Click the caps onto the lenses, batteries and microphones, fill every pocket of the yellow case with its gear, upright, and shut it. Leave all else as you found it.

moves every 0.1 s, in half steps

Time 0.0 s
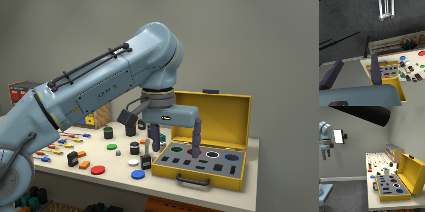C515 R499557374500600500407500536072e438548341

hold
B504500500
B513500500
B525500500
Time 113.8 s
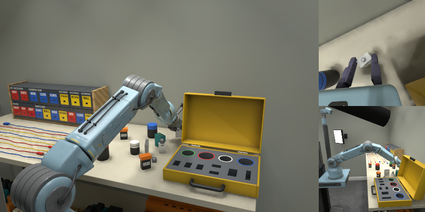C515 R524615563543565563582501443035e481546462

R486426484
R470428468500496500500
R453442451500494500500
R449464447500494500500
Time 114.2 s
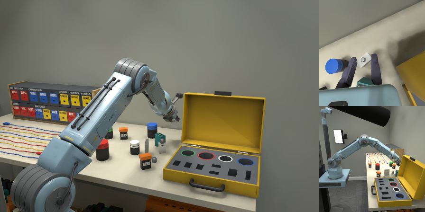C515 R517601555541565564584501446035e478531455

R449484447498494501500
R450498446498494501500e469448471
R445498440500494500500e495454456
R439500431500494500500e513456443
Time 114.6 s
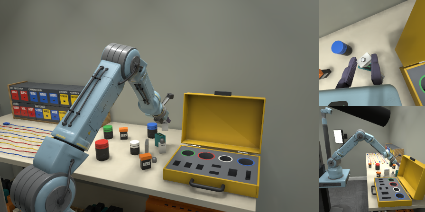C515 R505600542538565566586500450035e471519447

R430500427500492500500e514458440
R423498419498492501500e509460438
R418498415498492501500
R417498413500492500500
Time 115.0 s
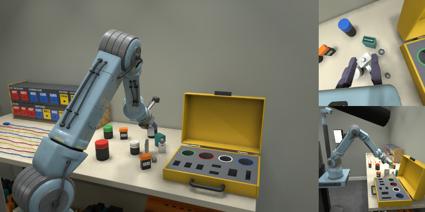C515 R488600525534565568590500455035e473510434

R418502415500490500500
R418506415501490502500e492472455
R423514421499492503500e496482467
R436532435498494501500
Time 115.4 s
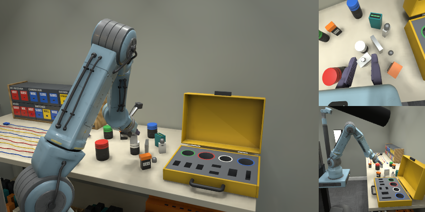C515 R473601509529565570592501461035e471504424

R453552451500494500500
R472568469
R486568484
R493560494
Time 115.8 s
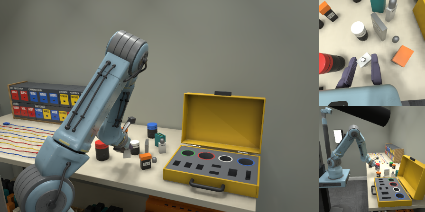C515 R466615501527565571593501464035e478511431

R496544497497500499500
R499522498
R500506500500500500500
hold
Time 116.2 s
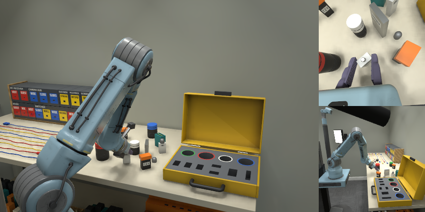C515 R466620501527565571593500463035e481516435

hold
hold
R500500500
R500504500
R500510500
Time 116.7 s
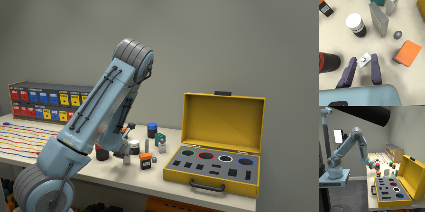C515 R466620501527565571593500463035e482517436

R501512502
R501512502
R500512500
R500510500
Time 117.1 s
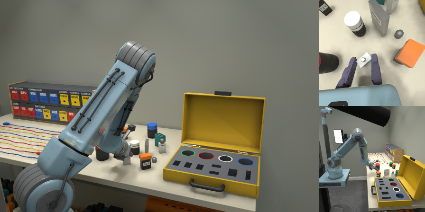C515 R466622501527565571593501463035e483519437

R500500500
hold
R500500500
hold
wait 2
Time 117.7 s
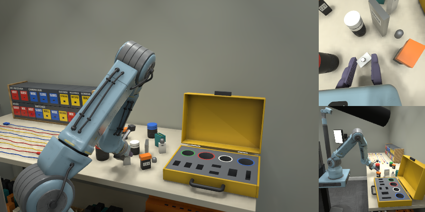C515 R466622501527565571593500463035e483519437

R500500500500500500511
hold
hold
hold
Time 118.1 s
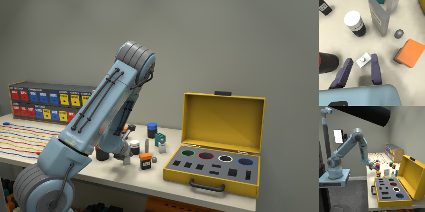C515 R466622501527565571593500463046e483519437

R502500499
R504498498
R504488498
R502470499
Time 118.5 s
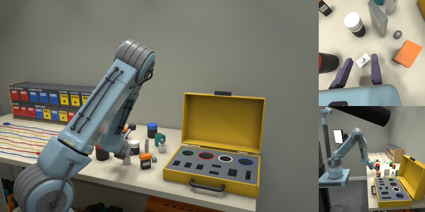C515 R467620501527565571593501463046e483518436

R505450502
R514436507500496500500
R521436512498484501496
R519454513494460501500
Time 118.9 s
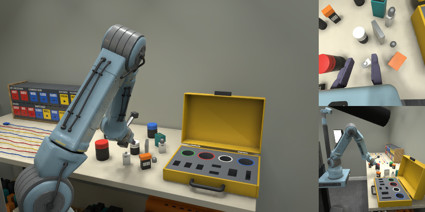C515 R469608502521566572596500472042e477508425

R518470514488440499495
R517478512488434499500e560514439
R517478512488436499496e563522451
R520476510489438501500e555526466
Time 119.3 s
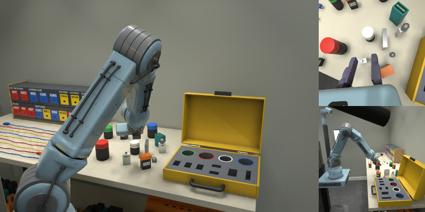C515 R473602505488572568598498519034e487509413

R521476512491438500500e546528481
R527480510490438498500e543534493
R527478511489438496500e540538506
R527480511490438493500
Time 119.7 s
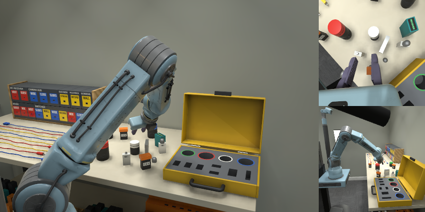C515 R479597507463578551579498561034e496515410

R529486511491434491500
R526496508493432490500
R525504506493432490500
R523518507491436491500
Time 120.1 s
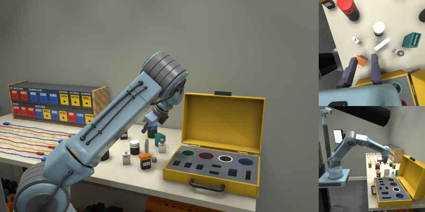C515 R485596509450583524539497592034e503525418

R521532508491444491500
R517550508495462494500e517550545
R516566506498480496500e521550530
R512576503499490498500e519546522
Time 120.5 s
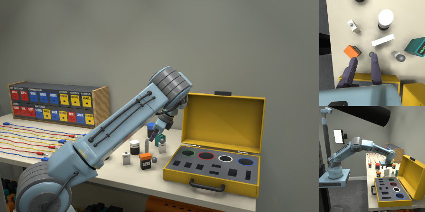C515 R490608510450586509516499599034e506536429

R505578502499494498500e516544521
R501570502499496498500e514538516
R502562499499496498500
R500538500
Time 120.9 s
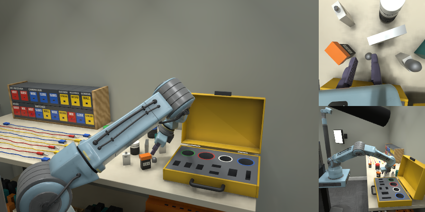C515 R490622511450586507512499599034e509545432

R500516500
hold
hold
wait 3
R500512500
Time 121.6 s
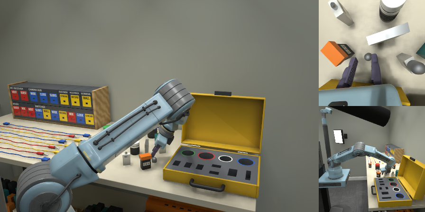C515 R490623511450586507512499599034e510546433

R498526501
R498532501
R499530498
R500524496
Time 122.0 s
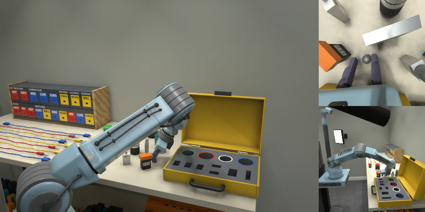C515 R490629511450586507512499599034e510549434

R499518494
R500512496
hold
hold
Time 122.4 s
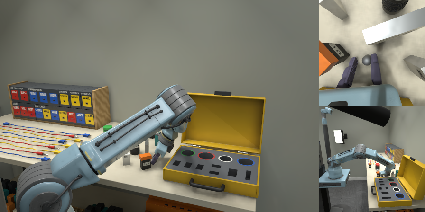C515 R490632510450586507512499599034e511550434

R500498500500498500466
hold
hold
hold
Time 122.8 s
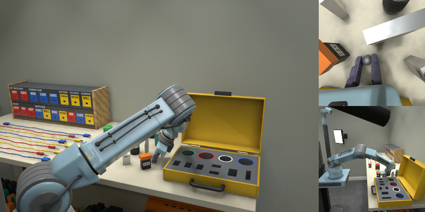C515 R490631510450586507511499599021e511550434

hold
hold
hold
hold
R500476500
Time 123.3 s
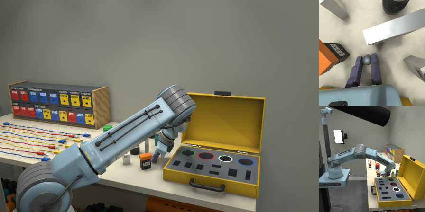C515 R490631510450586507511499599021e511550434

R498450501
R491428500e488460484
R480422496
R455428488
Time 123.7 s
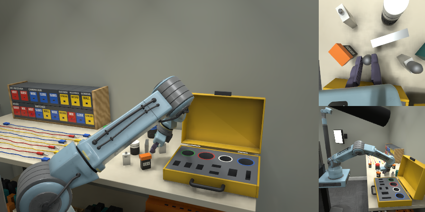C515 R489620510450587507511499599021e508542431

R425442482500502500500
R407468480
R406492478500500500500e478466495
R431514484
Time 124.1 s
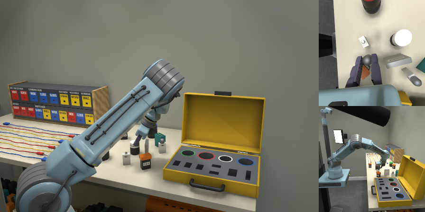C515 R470610505451587507512499599021e502531429

R461522492
R483518497
hold
hold
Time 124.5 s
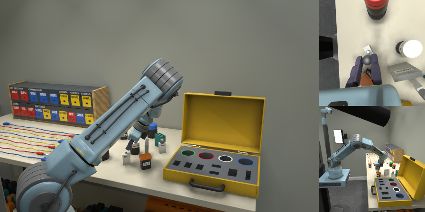C515 R464614504450587507512499599021e502531430

hold
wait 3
R498500501
R494504501
R492506502
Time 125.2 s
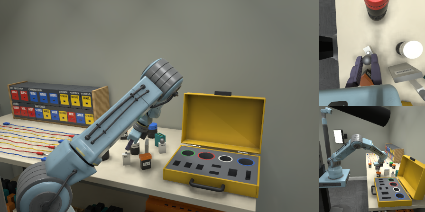C515 R463614504451587507512499599021e501531430

R492506502
R492506502
R492506502
R492506502
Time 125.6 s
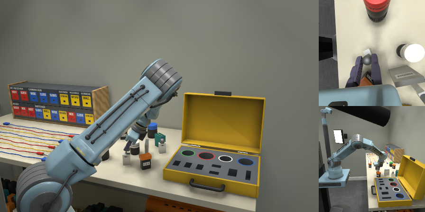C515 R462615504451587507512499599021e501531431

R491506500
R494506501
R496508500
R498510501
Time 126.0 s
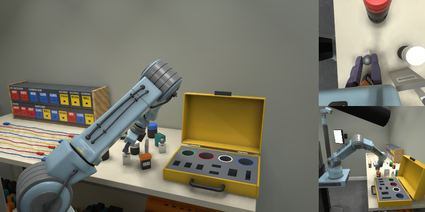C515 R461617504451587507512499599021e501532432

R500510500
R500510500
R500510500
R500508500
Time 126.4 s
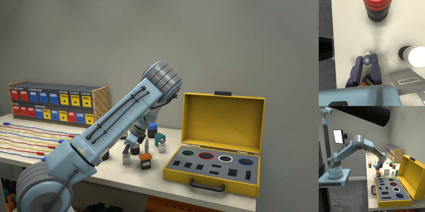C515 R461619504450587507512499599021e501533433

R500504500
R500500500
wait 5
R500510500
R500520500500498500500
R500530500
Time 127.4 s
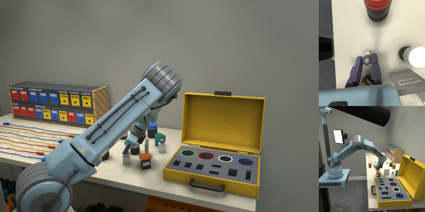C515 R461620504450586506511499599021e501533433

R500536500
hold
R500526500
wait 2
R500518500
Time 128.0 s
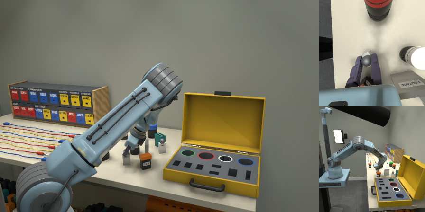C515 R461621504450586506511499599021e502535434

R500512500
R500504500
R500500500499500498511
R500498500
